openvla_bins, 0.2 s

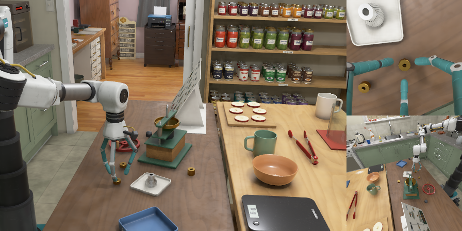R -195 202 1270, -3 93 37, -90 14 -41, 48, tips 0 -31 199, 26 15 199, -26 15 199. Base. Camera 700, 3 -93 -37

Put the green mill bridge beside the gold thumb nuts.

132 91 117 128 139 132 80 128 128 128 128 128 128 128 128 128 128 128 128
